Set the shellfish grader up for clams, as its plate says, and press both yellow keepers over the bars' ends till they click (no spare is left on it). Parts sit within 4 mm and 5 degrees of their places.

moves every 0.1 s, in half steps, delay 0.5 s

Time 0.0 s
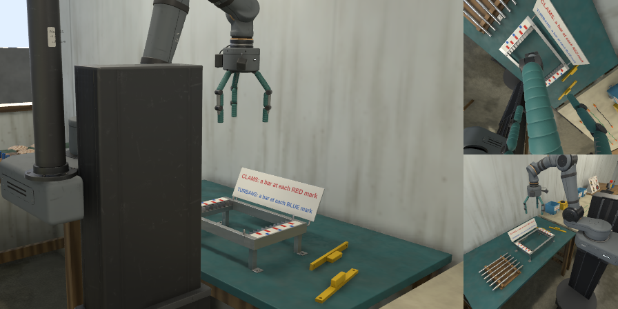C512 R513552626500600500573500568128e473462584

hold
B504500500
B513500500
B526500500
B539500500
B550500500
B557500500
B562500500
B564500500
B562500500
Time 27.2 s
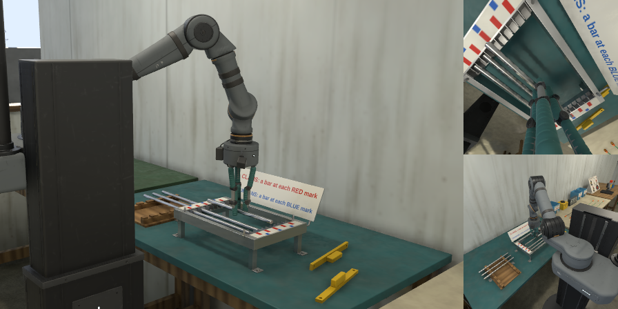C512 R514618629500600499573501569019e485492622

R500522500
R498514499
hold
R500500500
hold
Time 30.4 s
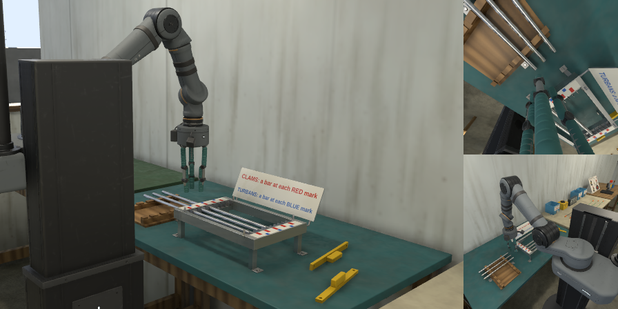C512 R476613676501600499573500568037e454487657

R466550540
R484550521
R495540508
R500522500
hold
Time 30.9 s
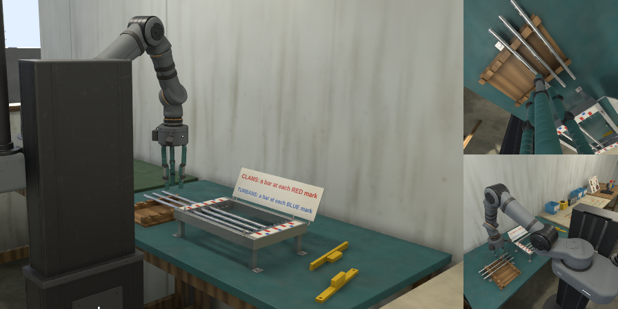C512 R458617697501600498573500568037e440493672

R501500498502500501500
hold
hold
R502516501
R502532501501498498500
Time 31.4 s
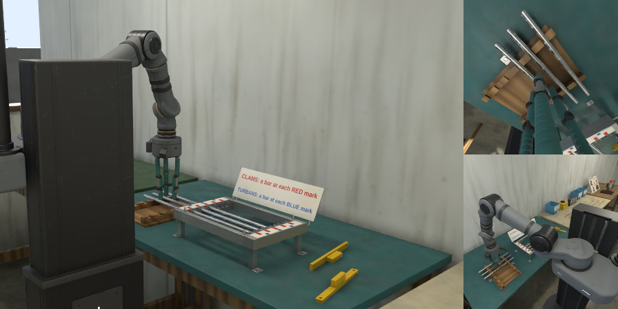C512 R453628703501600499573500568037e438502678

R500536500
R500530500
R500518500
hold
hold
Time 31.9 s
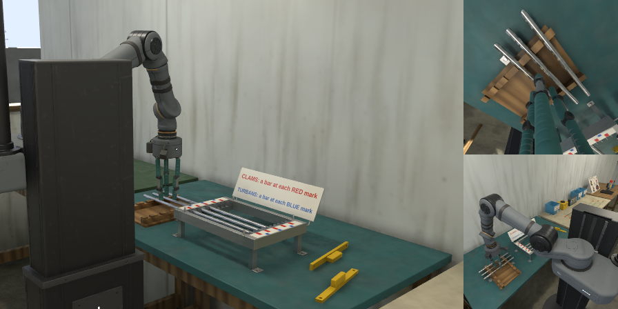C512 R453629703500600500573500568037e439503679

R500500500500500500473
hold
hold
hold
hold
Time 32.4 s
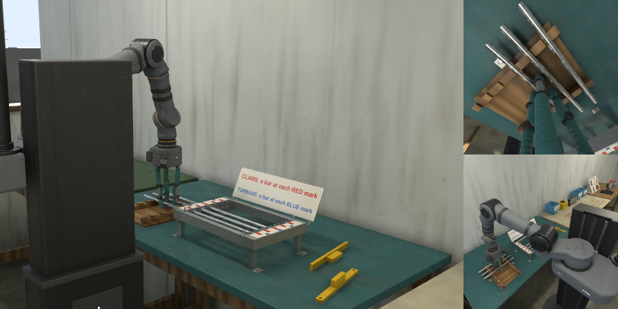C512 R453636703501600500573499569037e440508680

hold
hold
hold
hold
hold
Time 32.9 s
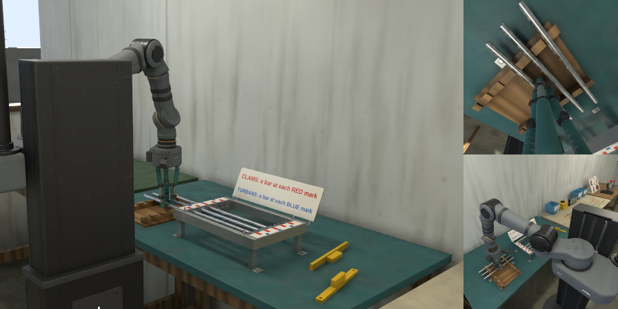C512 R453636703501600500573500569020e440509680

R502478501
R503452499
R507422493
R512406482
R531416463
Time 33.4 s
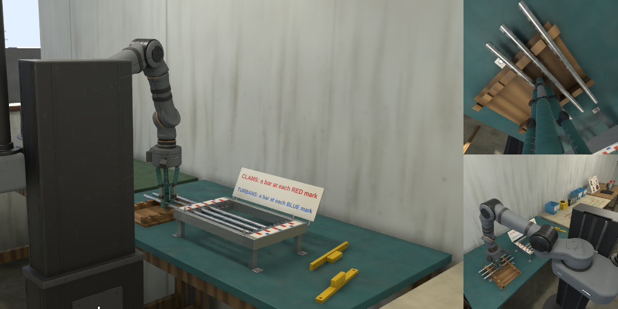C512 R453636703501600500573500569019e440509680

R553442444
R569468431
R576488423
R580498418
R580500418
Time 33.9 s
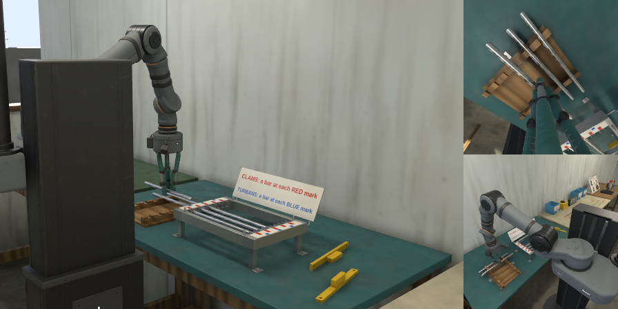C512 R455621701501600501573499569019e438496675

R579498420
R579498420
R579498420
R579500420
R580500421
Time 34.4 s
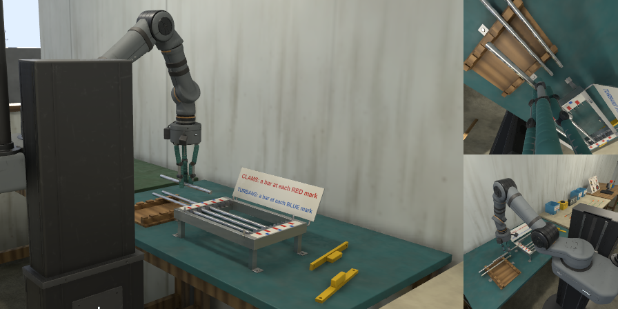C512 R473613683500600500573500569019e451488661

R580498421
R580498418
R578500422
R569502431
R559504443
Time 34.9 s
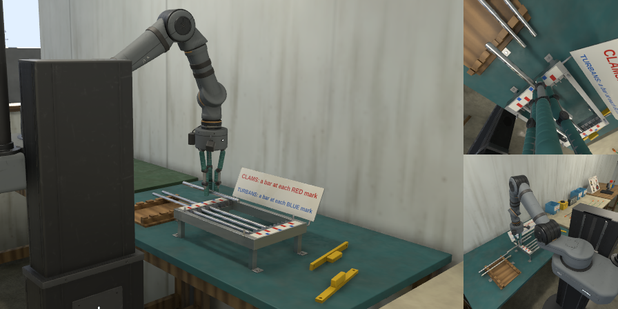C512 R494613661500600500573500569019e468488645

R535516465
R517526485
R505520496
hold
hold
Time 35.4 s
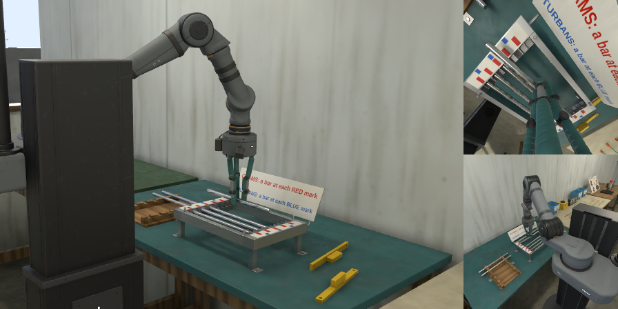C512 R515613640500600500573500569019e481491628

hold
R498510499
R497522501499502502500
R500524500
R500522500498500499500
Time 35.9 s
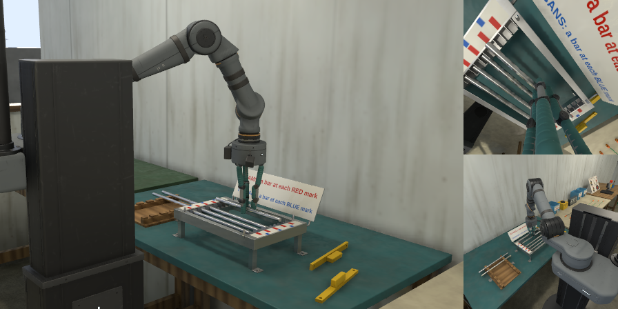C512 R520618635501600500573500569019e486496625

hold
R497504501500500500500
hold
R500498500
R500500500500500500510
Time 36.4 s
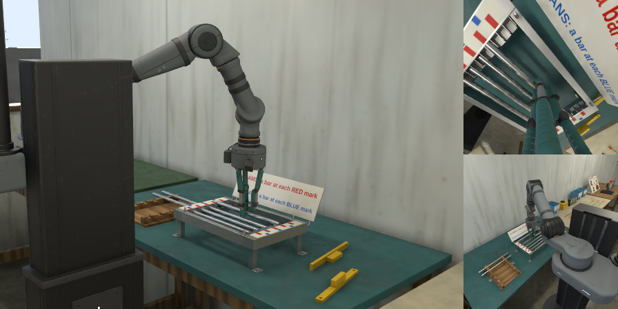C512 R520621634500600499573501568019e487499626

R500500500500500500508
R500500500
hold
hold
hold
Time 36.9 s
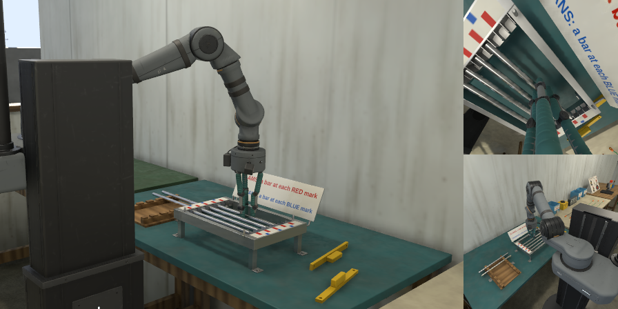C512 R520623634500600499573501568019e487500626

R499482502
R494466506
R481468518
R464480536
R448490557
R435494570499500502510
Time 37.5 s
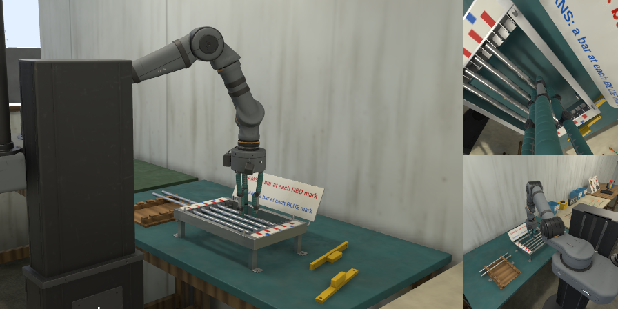C512 R520623634500600499573501568028e488500626

R432492570
R441484562
R461474541
R475466527
R475472531
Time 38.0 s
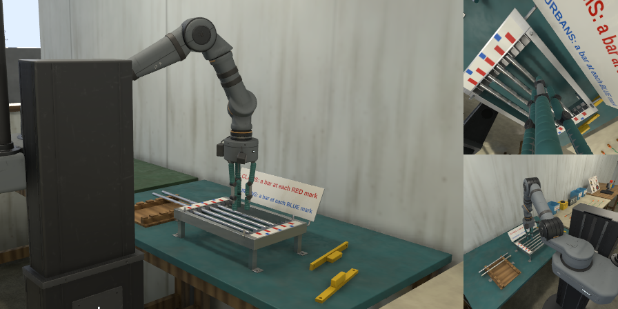C512 R513617642500600499573500568027e481494631

R464484548
R449496567
R439500582
R434500586
R435500584
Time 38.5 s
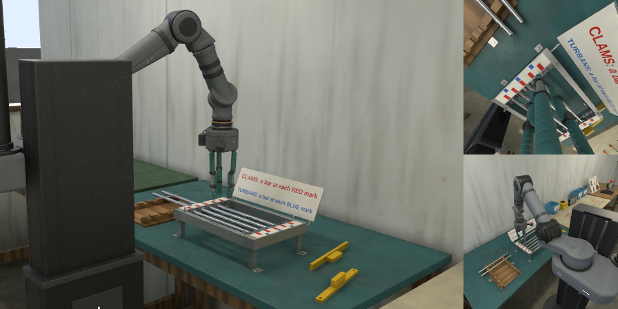C512 R500611656500600499573501568038e470488641

R437500585
R437502585
R435502584
R437506581502500501500
R442520577
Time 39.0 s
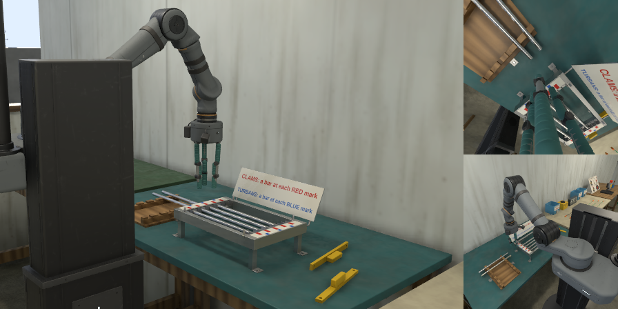C512 R486609674500600498573501568037e459487653

R450538570
R464560551
R480574530
R492566512
R501548503
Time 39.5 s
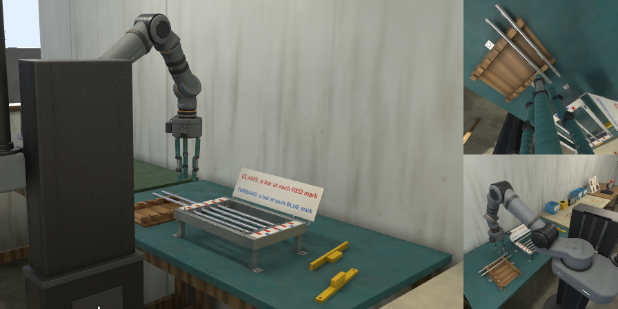C512 R469610697500600498573501568037e445491668

R503524499
R501506498503500499500
R501500498
hold
R500504500
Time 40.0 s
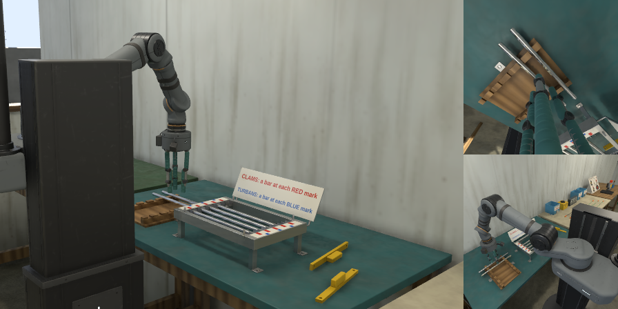C512 R460625709499600498573502568037e441505678

R500516500
R500528500
R500534500
R500532500
R502518501501498498500
